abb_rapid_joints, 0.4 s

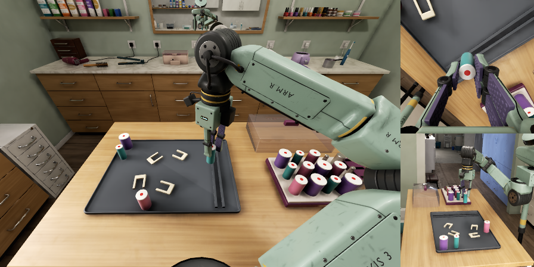R joints 70 109 -57 119 -56 107 4, 564 -27 165, 0 1 -100, 82 -57 0, 23. Torso joints 592. Base. Camera 242 1 473, 78 1 -63, 1 -100 0
MoveAbsJ [70.4,109.0,-57.1,118.8,-55.9,106.7,3.9], vmax, fine, tool0;
g_MoveTo 22.9;
Set_torso [592.1];
Set_base [0.0,0.0,0.0];

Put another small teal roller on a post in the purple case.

MoveAbsJ [83.7,109.1,-61.5,111.3,-60.6,107.5,-18.4], vmax, fine, tool0;
g_MoveTo 13.2;
Set_base [-0.1,0.1,0.0];
